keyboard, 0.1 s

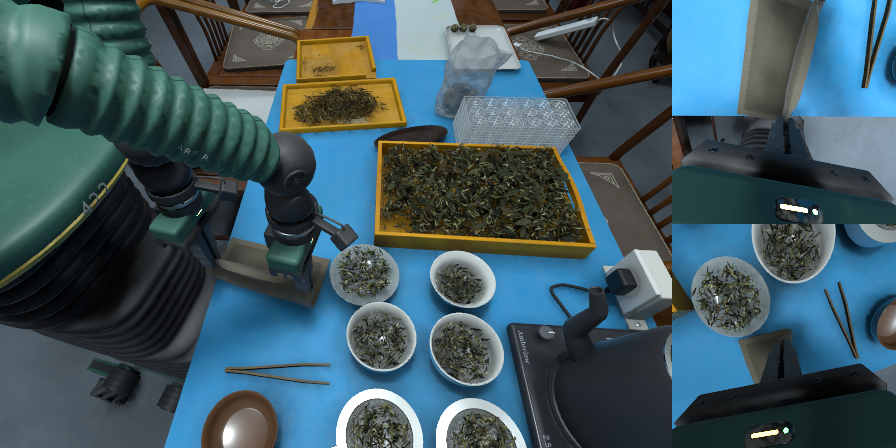R -76 535 275, -2 100 -6, -27 -6 -96, 4. L -250 533 325, -2 100 -7, -27 -7 -96, 6. Base. Camera 1358, -3 80 60, 100 4 0

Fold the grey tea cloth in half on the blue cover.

R> d4 f7 w12 k1 x4 L> d4 f7 w12 k1 j1
